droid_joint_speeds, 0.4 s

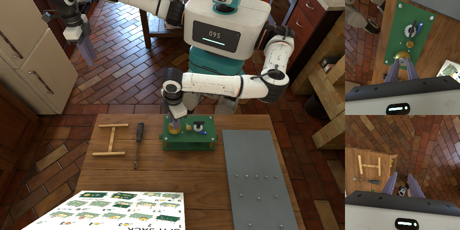R joints 132 62 -112 81 -74 108 -101, 450 -441 279, 0 0 -100, -88 -48 0, 40. L joints 97 8 -91 75 -83 92 -149, 490 -6 132, 0 0 -100, 59 81 0, 24. Torso joints 372. Base. Camera 844 210 812, -47 -30 -83, -49 87 -3

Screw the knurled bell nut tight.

[0.00, 0.00, 0.00, 0.00, 0.00, 0.00, 0.00, 0.69, 0.00, 0.00, 0.00, 0.00, 0.00, 0.00, 0.00, 0.69, 0.000, 0.000, 0.000, 0.000]
